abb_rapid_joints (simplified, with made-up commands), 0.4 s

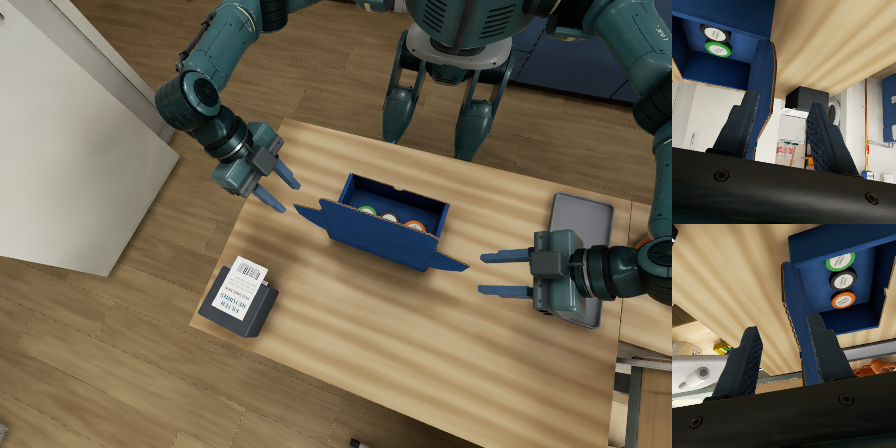R joints 109 27 -95 40 123 -91 -65, 629 -211 1084, 12 46 -88, -99 15 -6, 40. L joints 98 24 -84 37 129 -83 -72, 653 150 1049, 12 -70 -70, 99 10 7, 42. Torso joints 315. Base. Camera 795 -3 1583, -27 -20 -94, -32 94 -11
T_ROB_R: MoveAbsJ [109.5,27.1,-95.2,40.0,122.9,-91.4,-65.1], v10, fine, tool0;
T_ROB_R: g_MoveTo 39.7;
T_ROB_L: MoveAbsJ [98.5,24.5,-84.4,36.7,129.2,-83.2,-71.6], v10, fine, tool0;
T_ROB_L: g_MoveTo 41.7;
Set_torso [315.5];
Set_base [0.0,0.0,0.0];

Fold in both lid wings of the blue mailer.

T_ROB_R: MoveAbsJ [106.3,27.9,-94.6,45.1,121.7,-86.8,-63.0], v100, fine, tool0;
T_ROB_L: MoveAbsJ [95.7,25.2,-84.2,44.1,127.6,-77.2,-68.1], v100, fine, tool0;
Set_base [0.0,0.1,0.0];
